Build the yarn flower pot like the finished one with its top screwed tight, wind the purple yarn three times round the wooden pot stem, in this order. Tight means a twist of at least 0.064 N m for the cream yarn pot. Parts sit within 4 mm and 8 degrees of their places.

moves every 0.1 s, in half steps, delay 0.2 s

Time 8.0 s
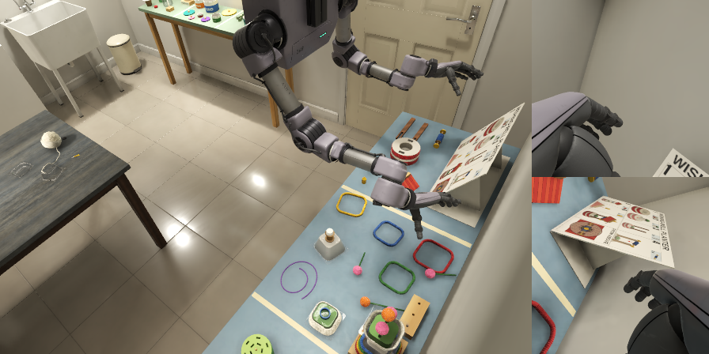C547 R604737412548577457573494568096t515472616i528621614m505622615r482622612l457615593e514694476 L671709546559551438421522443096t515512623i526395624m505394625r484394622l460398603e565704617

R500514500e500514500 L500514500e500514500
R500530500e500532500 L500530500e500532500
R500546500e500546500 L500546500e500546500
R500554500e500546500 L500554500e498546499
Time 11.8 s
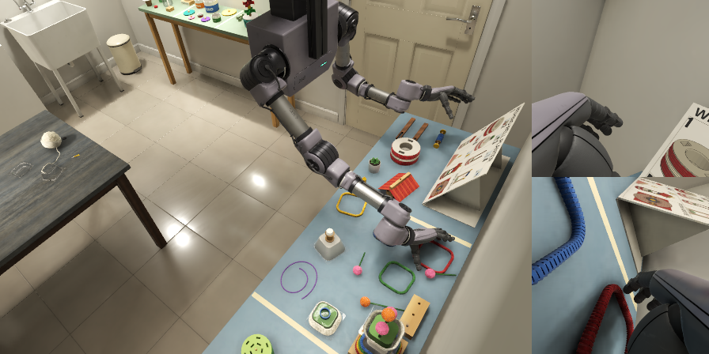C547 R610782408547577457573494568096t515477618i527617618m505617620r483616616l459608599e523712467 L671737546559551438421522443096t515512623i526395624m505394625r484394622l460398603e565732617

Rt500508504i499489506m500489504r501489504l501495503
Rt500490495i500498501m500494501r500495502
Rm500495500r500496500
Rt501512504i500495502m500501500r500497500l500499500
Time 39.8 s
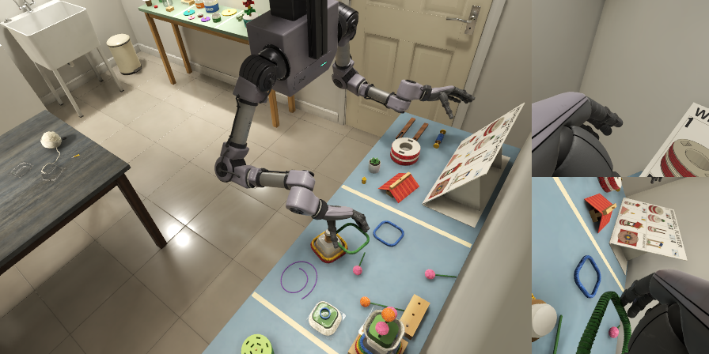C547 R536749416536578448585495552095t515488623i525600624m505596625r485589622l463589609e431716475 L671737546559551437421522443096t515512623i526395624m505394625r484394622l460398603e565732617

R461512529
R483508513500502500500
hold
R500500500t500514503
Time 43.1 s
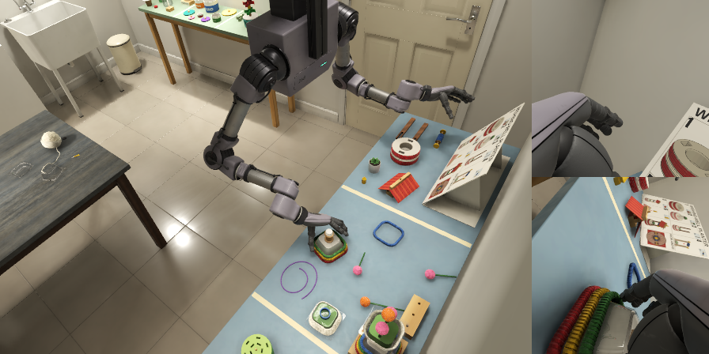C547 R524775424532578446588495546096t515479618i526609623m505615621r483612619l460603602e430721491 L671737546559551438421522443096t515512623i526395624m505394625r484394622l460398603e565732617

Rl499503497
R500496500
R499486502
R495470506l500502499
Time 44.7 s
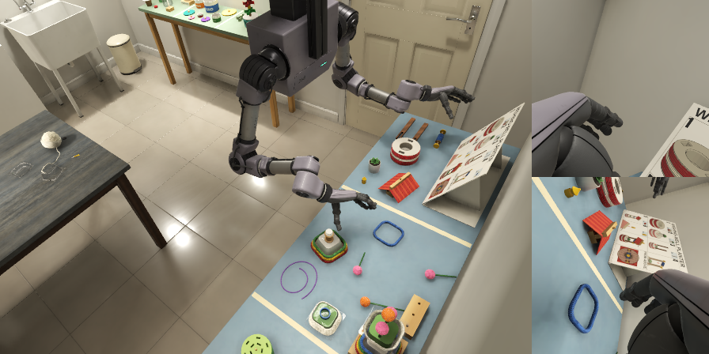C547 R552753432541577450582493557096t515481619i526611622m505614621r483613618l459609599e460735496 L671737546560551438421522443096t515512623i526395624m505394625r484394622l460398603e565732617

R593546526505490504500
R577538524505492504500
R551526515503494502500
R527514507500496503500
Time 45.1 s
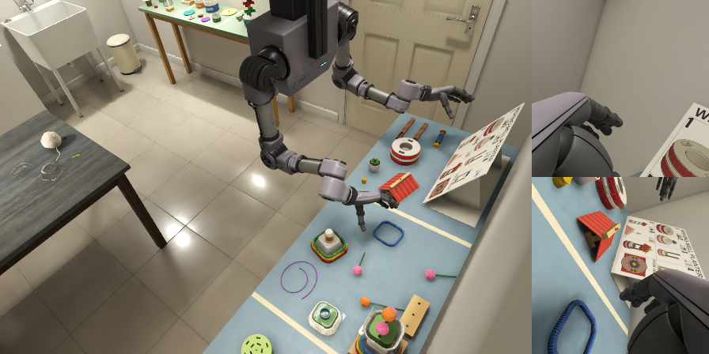C547 R572762437543579456578493563096t515481619i526611622m505614621r483613618l459609599e486737503 L671737546560551438421522443096t515512623i526395624m505394625r484394622l460398603e565732617

hold
hold
hold
hold
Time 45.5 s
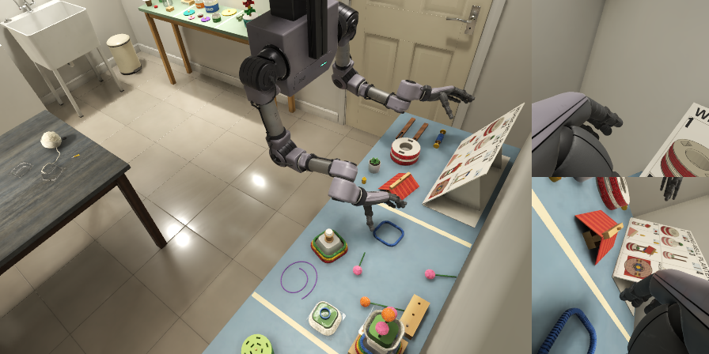C547 R575764438542580457576494564096t515481619i526611622m505614621r483613618l459609599e490737504 L671737546559551438421522443096t515512623i526395624m505394625r484394622l460398603e565732617

hold
R501510498t500501501i500500499m500498501r500498501l500499500
R505522496i500500499
R510538490i500501499l500499501
R514550488t500501500
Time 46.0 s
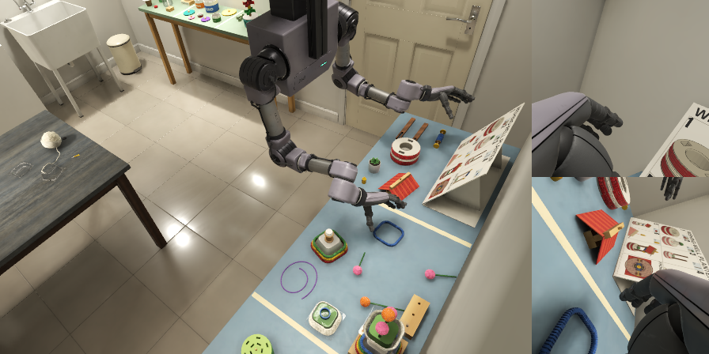C547 R575766437542580457576494564096t515481620i526608623m505612622r483612619l459607599e490737503 L671737546559551438421522443096t515512623i526395624m505394625r484394622l460398603e565732617

R514554488
R509550492
R506540492
R504530495
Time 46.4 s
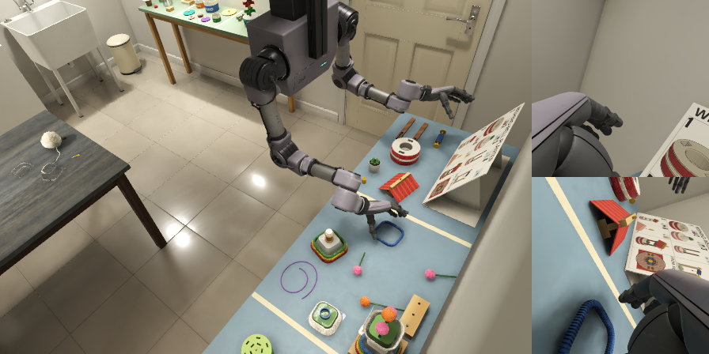C547 R578776435542580458577493564096t515482620i526607624m505612622r483612619l459607600e491736501 L671737546559551438421522443096t515512623i526395624m505394625r484394622l460398603e565732617

R504520498
R503512500
hold
hold
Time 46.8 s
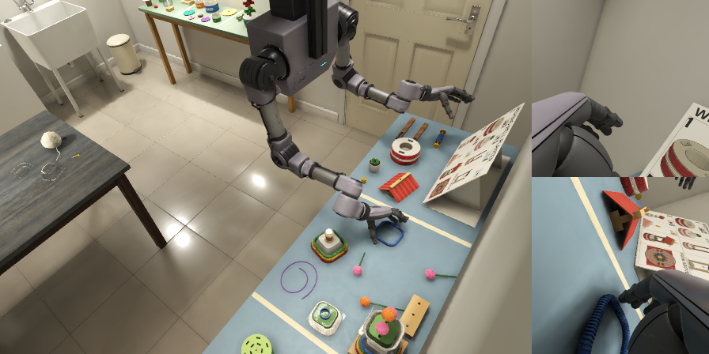C547 R579781434543580457577493564096t515482620i526607624m505612622r483612619l459607600e492736500 L671737546559551438421522443096t515512623i526395624m505394625r484394622l460398603e565732617

hold
Rt500503502i500495502m500497502r500496502l501493504
Rt500507504i499492502m500493503r501493503l502491505
Rt500510504i499489501m500490503r501490502l502490506
Rt500511503i499490500m500489501r501489501
Rt500511501i500497499m500489500r501489500l501496502
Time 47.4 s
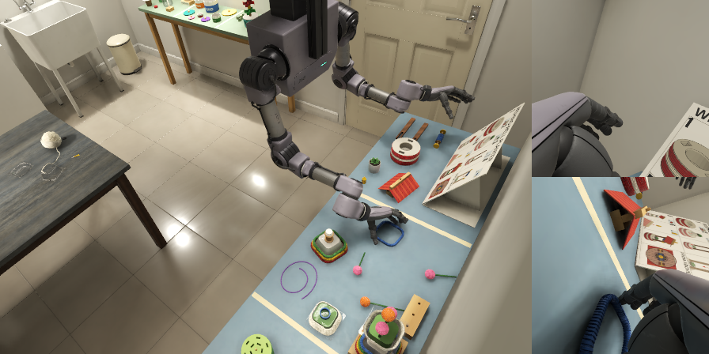C547 R579781434542580457577494564096t515486622i525600626m505607624r484607621l461600604e492736500 L671737546559551438421522443096t515512623i526395624m505394625r484394622l460398603e565732617

Rt500497499i500502500m500490500r501494500l501497501
Rt500498500i500495501m500502500r500495500l501496502
Rt500502501i499490501m500503500
Rt500515504i499486501m500497500r500496500l501496502
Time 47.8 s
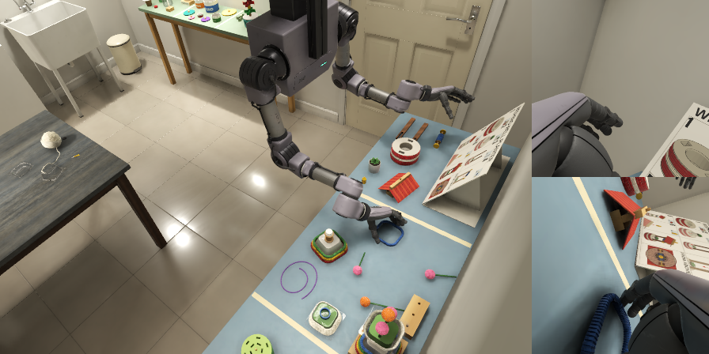C547 R579781434542580457577494564092t515490623i525599625m505594625r485595621l462594607e492736500 L671737546559551438421522443096t515512623i526395624m505394625r484394622l460398603e565732617

Rm500494500r501494500l501494502
Rt501516504i499490501
R500502500501500498500t502514503
Ri499488501m500499500
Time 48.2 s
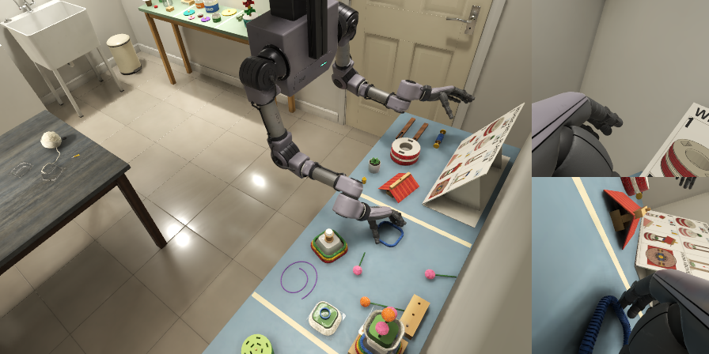C547 R579781434542580457577494564090t514490623i525596625m505593625r485589621l463588609e492736500 L671737546559551438421522443096t515512623i526395624m505394625r484394622l460398603e565732617

hold
hold
hold
hold
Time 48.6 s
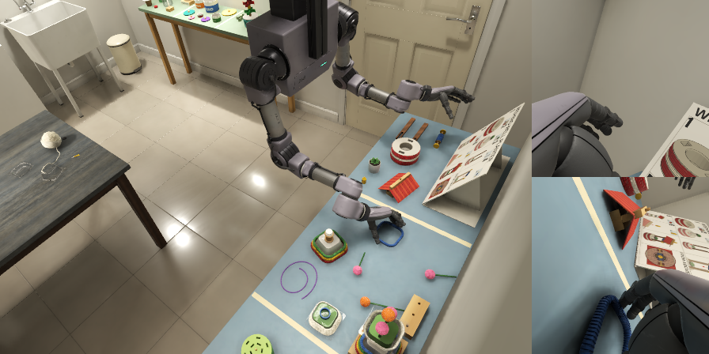C547 R579781434543580458577493564089t514491624i525596625m505593625r486587621l464587610e492736499 L671737546559551438421522443096t515512623i526395624m505394625r484394622l460398603e565732617

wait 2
R500498500t503512503
hold
R500494500
R500488500
R500478500
R500470500
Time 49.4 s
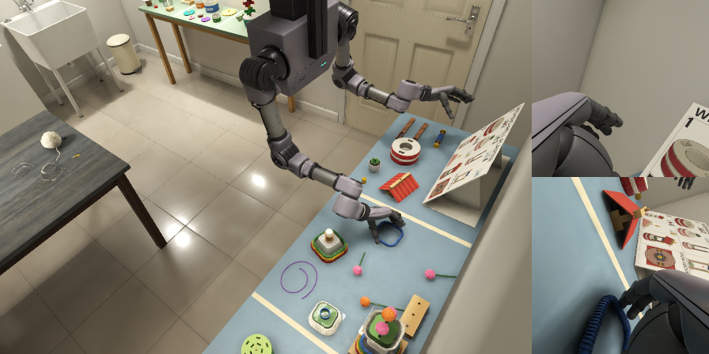C547 R579780434543580458577493564089t515490624i525596625m505593625r486587621l464587610e492736499 L671737546559551438421522443096t515512623i526395624m505394625r484394622l460398603e565732617

R500460500
R500452500
R500454500
R501464498
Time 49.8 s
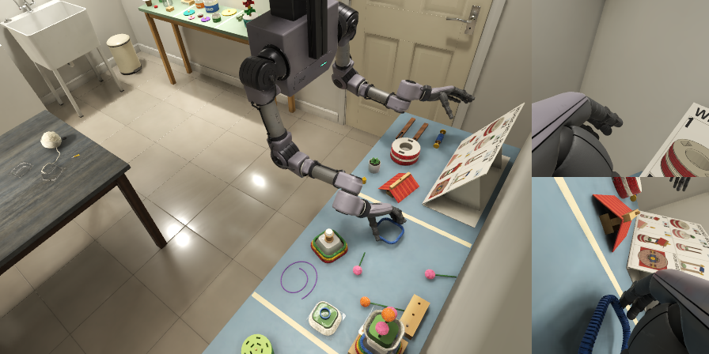C547 R579773434543580458577493564089t516490624i525596625m505593625r486587621l464587610e492736500 L671737546559551438421522443096t515512623i526395624m505394625r484394622l460398603e565732617

R500480500t500512503
hold
hold
hold
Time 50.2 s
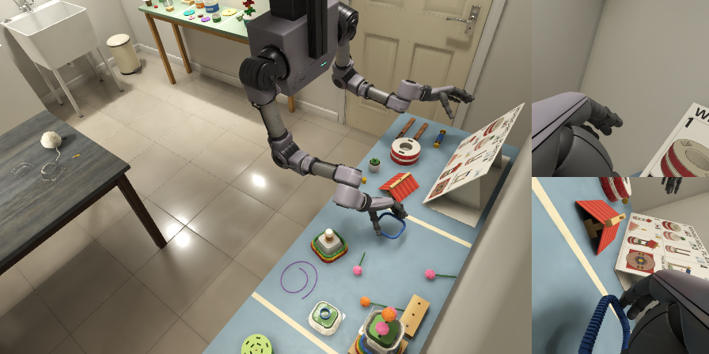C547 R579767434543580458577493564090t515490624i525596625m505593625r486587621l464587610e492736500 L671737546559551438421522443096t515512623i526395624m505394625r484394622l460398603e565732617

R490494497500502500500
R475486494
R448472486498506499500
R429462482497510498500
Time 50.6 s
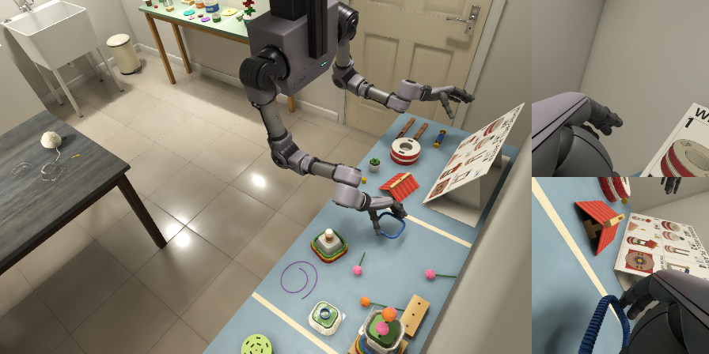C547 R577766434543580457577493563090t515490624i525596625m505593625r486587621l464587610e490736500 L671737546559551438421522443096t515512623i526395624m505394625r484394622l460398603e565732617

R414454479497512498500
R408450479497512498500
R407450478497512498500
R404452481496512499500
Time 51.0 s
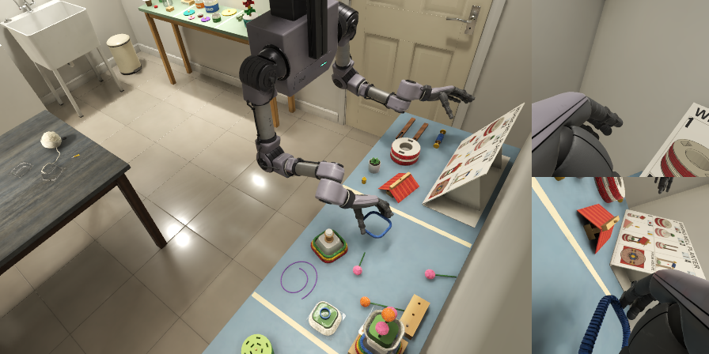C547 R560757430540578452582493557090t515490624i525596625m505593625r486587621l464587610e472737496 L671737546559551437421522443096t515512623i526395624m505394625r484394622l460398603e565732617

R400462481497512500500
R400474483498514503500
R405492484499514504500
R412506487501512506500
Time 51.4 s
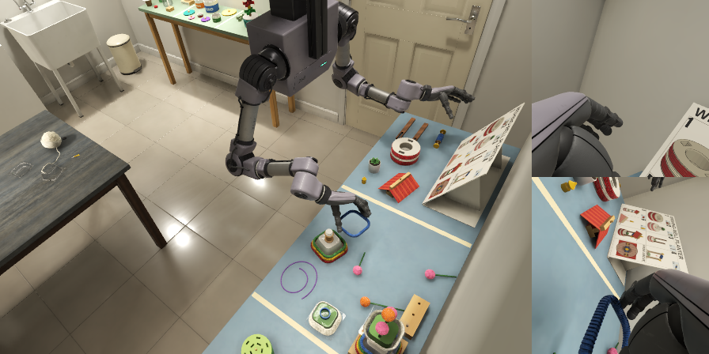C547 R540749426535577447587495550090t515490624i525596625m505593625r486587621l464587610e441727487 L671737546559551437421522443096t515512623i526395624m505394625r484394622l460398603e565732617

R434512491502508504500
R459512495
R482508497500502500500
hold
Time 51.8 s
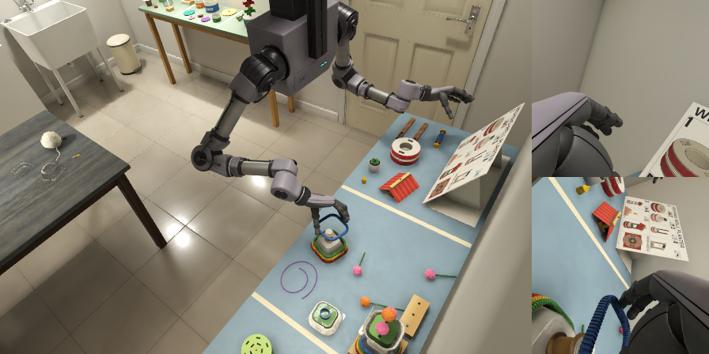C547 R525750425530579446590496544090t515490624i525596625m505593625r486587621l464587610e421709479 L671737546559551437421522443096t515512623i526395624m505394625r484394622l460398603e565732617

hold
hold
R500512500
R500526500
R499548502
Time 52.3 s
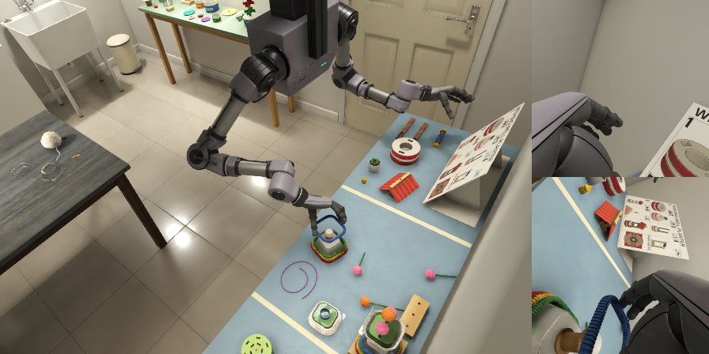C547 R525751424530579446590496544090t515490624i525596625m505593625r486587621l464587610e420709480 L671737546559551438421522443096t515512623i526395624m505394625r484394622l460398603e565732617

R499564502
R499568502
R500562500
R500548500
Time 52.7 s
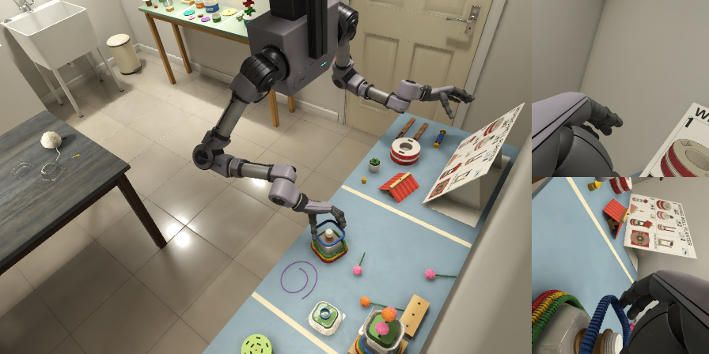C547 R524762425530579446590496544090t515490624i525596625m505593625r486587621l464587610e426717487 L671737546559551438421522443096t515512623i526395624m505394625r484394622l460398603e565732617

R500536500
R500522500
R498512499
hold
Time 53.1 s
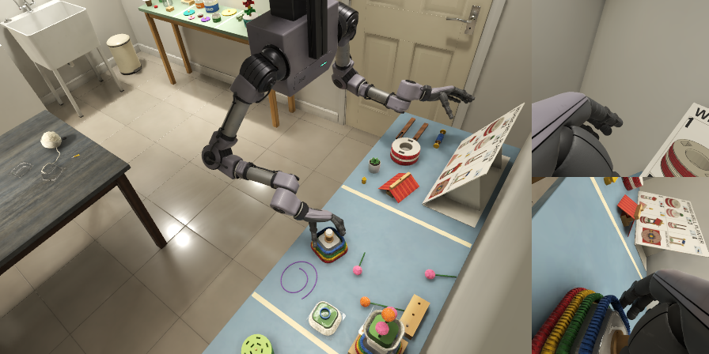C547 R525771425530579446590496544090t515490624i525596625m505593625r486587621l464587610e430721491 L671737546559551438421522443096t515512623i526395624m505394625r484394622l460398603e565732617

R500502500
hold
Rt501511503
Rt501508502i499491501
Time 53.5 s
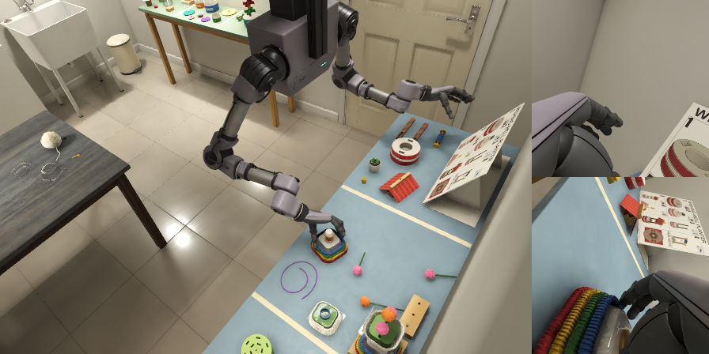C547 R525772425530579446590496544090t515489624i525596625m505593625r486587621l464587610e430721491 L671737546559551438421522443096t515512623i526395624m505394625r484394622l460398603e565732617

Rt500503501i500497500
Rt500499500i500501500m500501500
Rr500501500l500501500
Ri500501500m500502500r500502500l500502500
Rt500499500i500501500m500502500
Rt500497499i500503500m500504500r500504500l499503499
Rt500494497i500505500m500511500r499508500l498508497
Rt500492496i501510498m500519498r499514500l497512495
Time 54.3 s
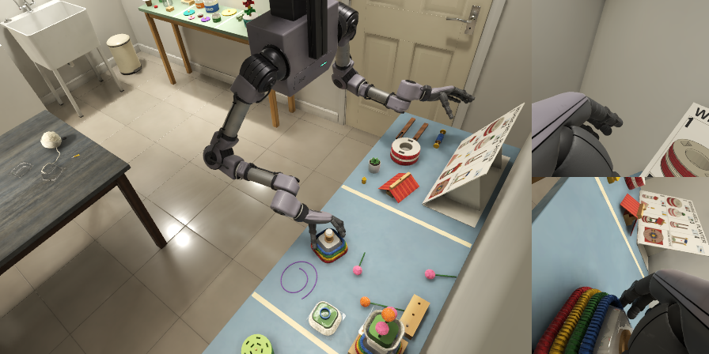C547 R524772425530579446590496544095t514487623i525599625m505595625r485590622l463588609e430721491 L671737546559551438421522443096t515512623i526395624m505394625r484394622l460398603e565732617

R500500500t501494497r499516499l498510495
Rt501498499m500506498r499512498l498511494
Rt501502501m500499500r499507498
R500498500t500503501
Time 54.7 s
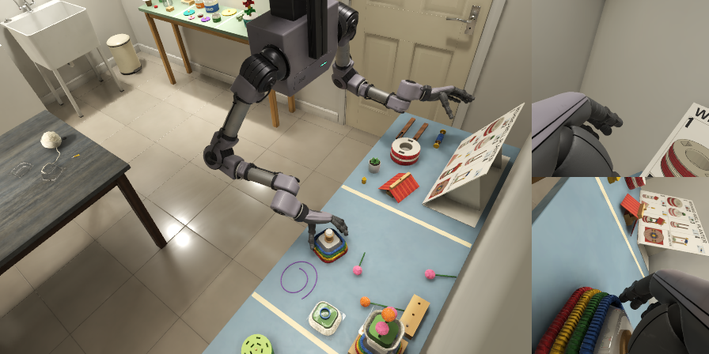C547 R524772425530579446590496544096t515480619i526609623m505612623r484607621l461599605e430721491 L671737546559551438421522443096t515512623i526395624m505394625r484394622l460398603e565732617

R499492502t500503501l499504497
R498482503
R496462509
R493444512
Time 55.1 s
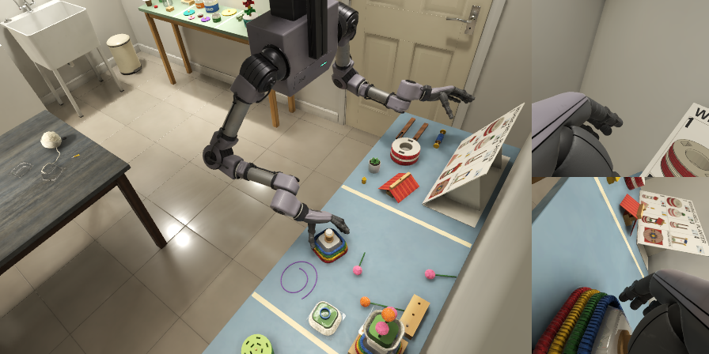C547 R524770425530579446590496544096t515484621i526609623m505610624r484610620l460604602e429720491 L671737546559551438421522443096t515512623i526395624m505394625r484394622l460398603e565732617

R489428514
R489424514
R494436515
R496456512
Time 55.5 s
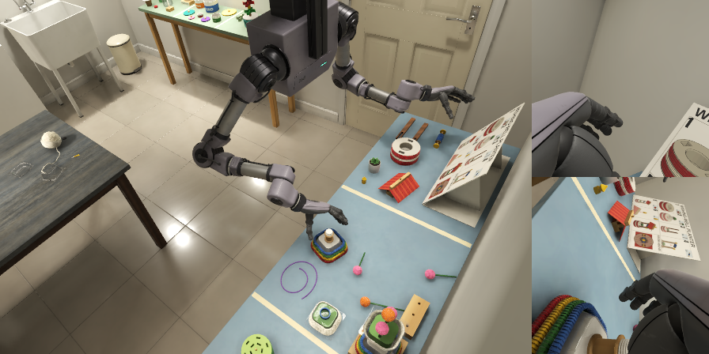C547 R522757428529579446590497544096t515484621i526609623m505610624r484610620l460604602e419711485 L671737546559551437421522443096t515512623i526395624m505394625r484394622l460398603e565732617

R500480507
hold
R500500500
hold
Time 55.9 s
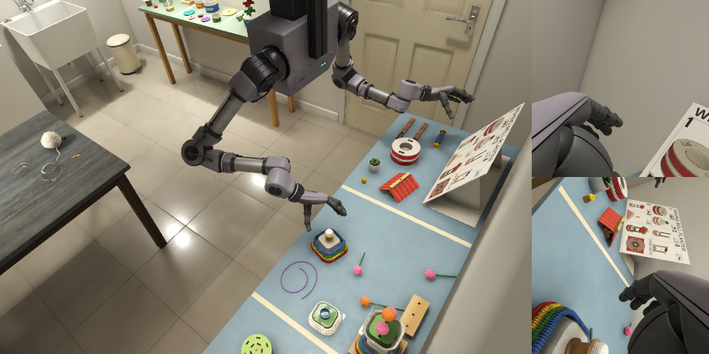C547 R522751429530579446590497544096t515484621i526609623m505610624r484610620l460604602e416705481 L671737546559551438421522443096t515512623i526395624m505394625r484394622l460398603e565732617

hold
hold
hold
Rm500499500l500502499
Rt500501501i500499501m500483500r501492502l500501499
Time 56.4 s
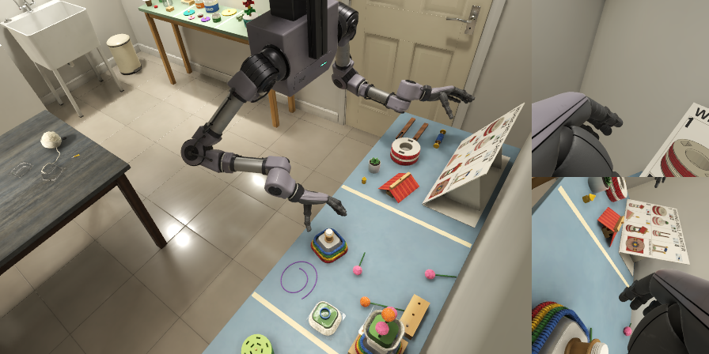C547 R522751429530579446590496544096t515484621i526609623m505610624r484610620l460604602e416705481 L671737546559551438421522443096t515512623i526395624m505394625r484394622l460398603e565732617

Rt500502501i500497501m500452487r504460497l504482506
Rt500503502i500496502m500439464r505435472l511448498
Rm500456456r504443451l513435471
Rm500480465r502471451l509454453
Rl503483463
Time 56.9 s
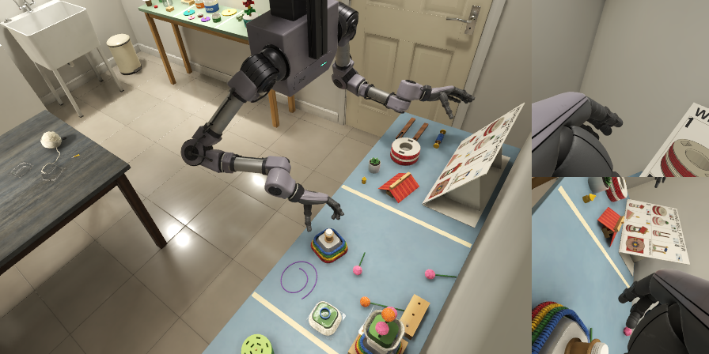C547 R522751429530579446590496544079t515486622i526606624m505554601r488555606l468568606e416705481 L671737546559551438421522443096t515512623i526395624m505394625r484394622l460398603e565732617

Rm500498493r500500491l500500482
Rr500500497
R502500494t499504501i499494501l500501497
R506498482498500499500t499507501i499491501
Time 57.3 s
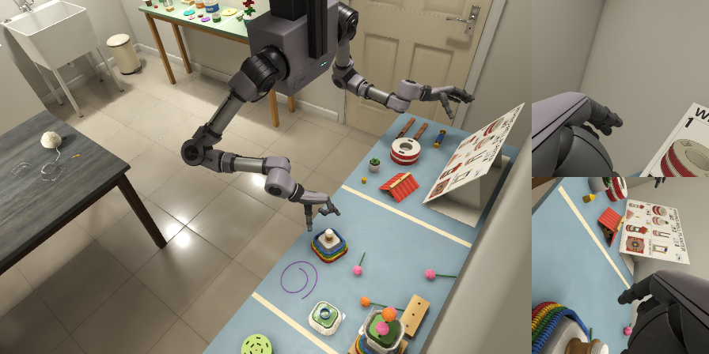C547 R522751429530579446590496544072t516487623i526605625m505544575r489540567l473537561e416705481 L671737546559551438421522443096t515512623i526395624m505394625r484394622l460398603e565732617

R511496461497498498500t500510501i499489500
R516496435494498495500t500510501i499490500
R516500415492498497500t500511500i499490500
R511504404492498497500t500511500i499489500
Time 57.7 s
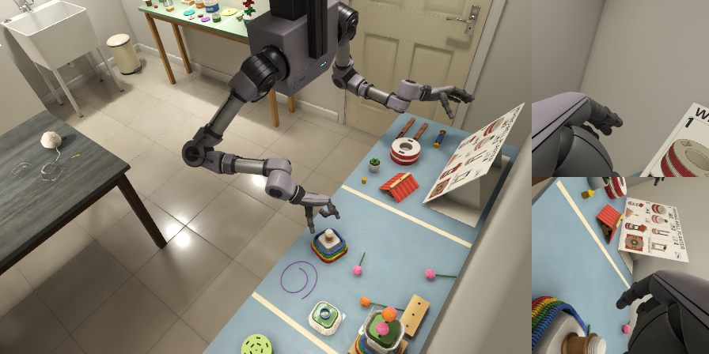C547 R523751424531578445589496545058t515496624i525594625m505543574r489540566l473538559e418705476 L671737546559551438421522443096t515512623i526395624m505394625r484394622l460398603e565732617

R502508400490498497500t500511500i500495500
R492512397490500497500t500505500i500495500
R483514398491502498500t500504500i500497500
R477514401491502498500t500501500
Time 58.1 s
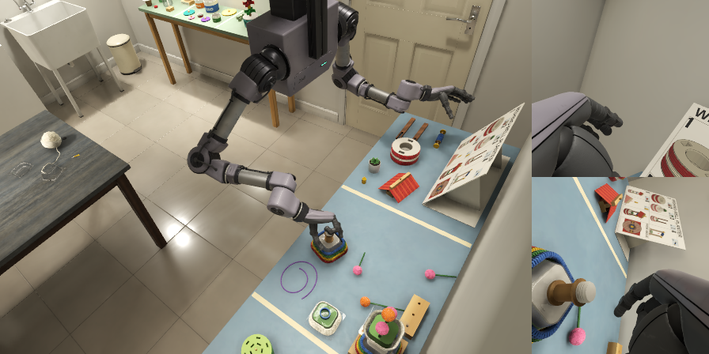C547 R525752404533573441589497546040t515509624i524584626m505543574r489540566l473538559e425706467 L671737546559551438421522443096t515512623i526395624m505394625r484394622l460398603e565732617

R471512401491504498500t500506500i499493500m500500498r500500498l500500499
R466512405491504498500t500501500i500499500m500500501r500501500l500499500
R462510407491504498500i500499500m500500501r500500501l500500501
R461508414491504498500t500499500i500503500m500500501r500500501l500500501
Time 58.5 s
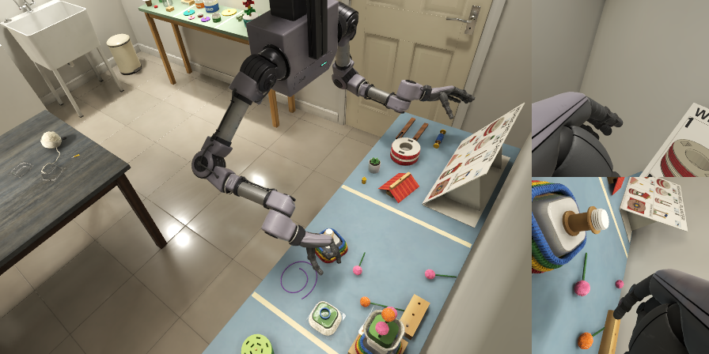C547 R519754383533569436589498545033t515513624i523578626m505544573r489540565l473538559e430704460 L671737546559551438421522443096t515512623i526395624m505394625r484394622l460398603e565732617

R466506428491506498500
R475504449
R486502475497502500500
R493502490
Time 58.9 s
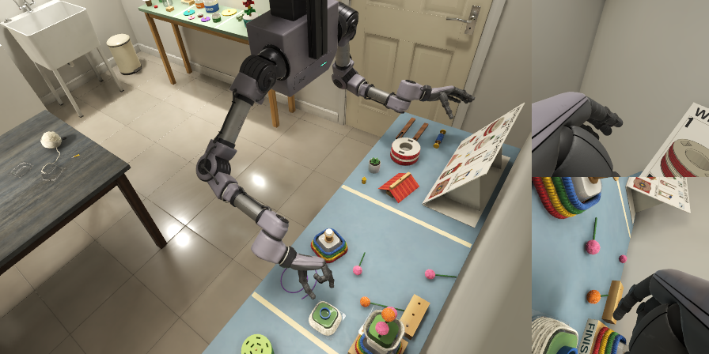C547 R512755367532565431591499542035t515512624i523580626m505544574r489540566l473538560e434703455 L671737546559551438421522443096t515512623i526395624m505394625r484394622l460398603e565732617

hold
hold
hold
R502508497
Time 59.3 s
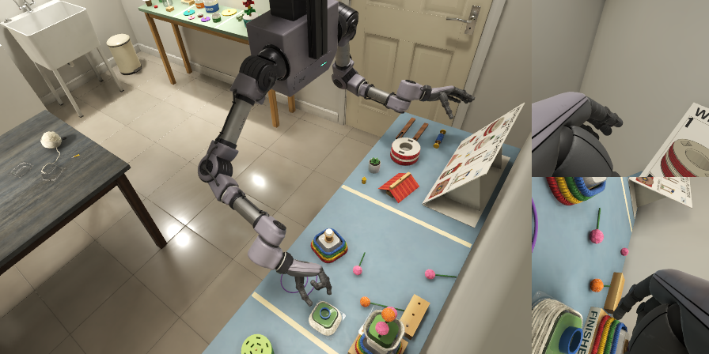C547 R511756365532565431591500542035t515512624i523580626m505544574r489540566l473538560e435703454 L671737546559551438421522443096t515512623i526395624m505394625r484394622l460398603e565732617

R506518492
R511534486
R511544481498502499500
R511548481
R509546484
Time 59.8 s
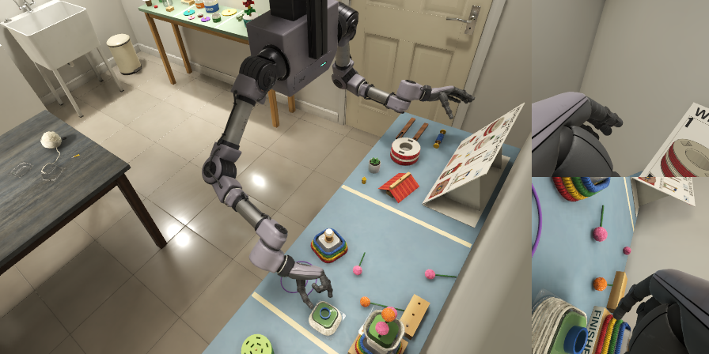C547 R512761363532564431591500542035t515512624i523580626m505544574r489540566l473538560e441708454 L671737546559551438421522443096t515512623i526395624m505394625r484394622l460398603e565732617

R507538488
R504528491
R501518496
R501510498
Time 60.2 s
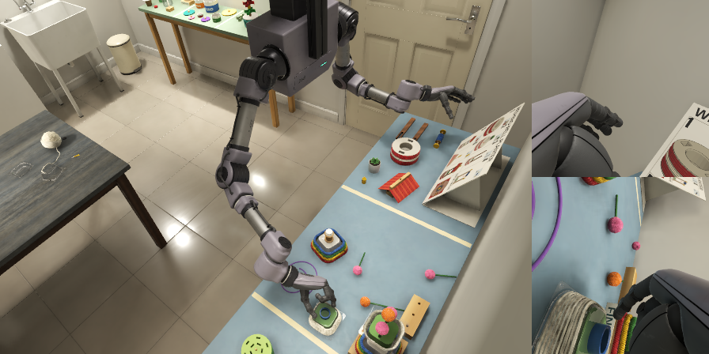C547 R514769359532564430591500541035t515512624i523580626m505544574r489540566l473538560e450712453 L671737546559551438421522443096t515512623i526395624m505394625r484394622l460398603e565732617

R500506500
hold
R499506502500500503500
hold
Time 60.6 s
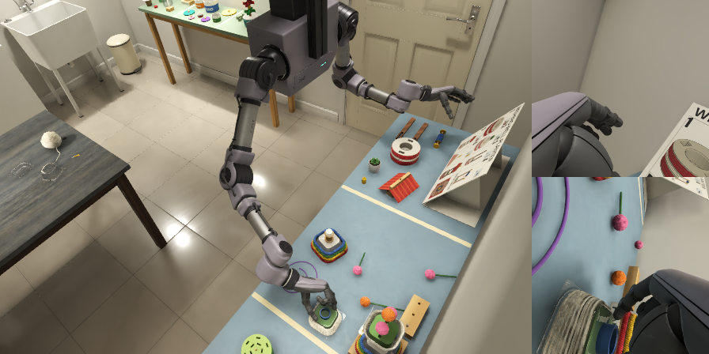C547 R514770359532564430591499541034t515512624i523580625m505544574r489540566l473538560e451712453 L671737546559551438421522443096t515512623i526395624m505394625r484394622l460398603e565732617

Ri500501500
Rt500502500i500499500
Rt500506500i500495500
Rt500509500i499491500
R497506500t500511500i499488500
Rt500511500i499488500
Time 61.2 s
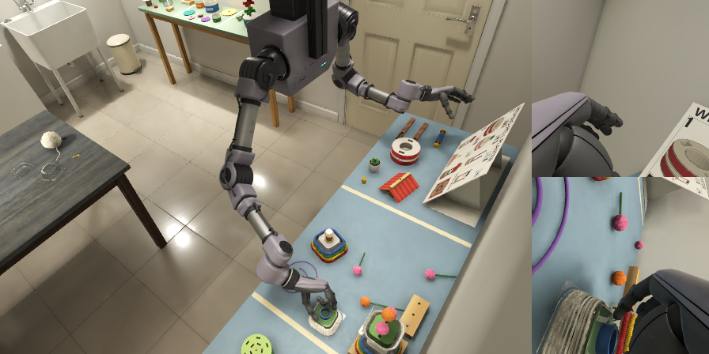C547 R514770359532564430591499541031t515515624i523579625m505544574r489540566l473538560e451712453 L671737546559551438421522443096t515512623i526395624m505394625r484394622l460398603e565732617

Rt500498500i499488500
Ri499487500
R499506502t501505499i500496499
Rt501514498i500494497m500500497r500500498l500500498
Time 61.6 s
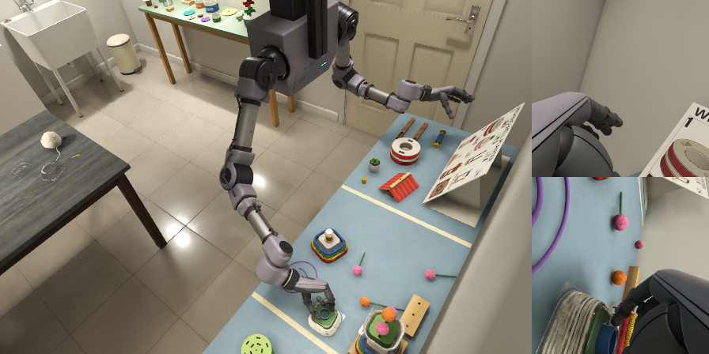C547 R514770359532564430591500541021t515520625i522567626m505544574r489540566l473538560e451712453 L671737546559551438421522443096t515512623i526395624m505394625r484394622l460398603e565732617

Rt501522495i499491495r500500497
Ri499487495m500500497r500500497l500500497
R500500503t502518496i499484495m500500497r500500497
R500492503i499486496m500500497r500500497l500500498
